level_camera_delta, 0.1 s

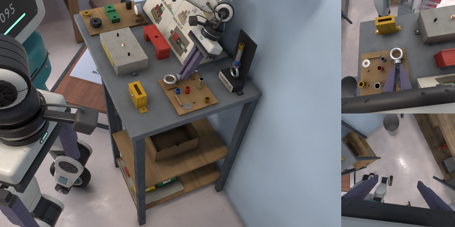R -165 497 242, 0 100 0, -26 0 -97, 128. L 90 792 828, -42 88 -19, -42 0 91, 11. Base. Camera 831, 4 77 63, 100 -6 0

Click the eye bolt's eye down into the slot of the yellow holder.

R500500500 L493467495500500501489 B500500500
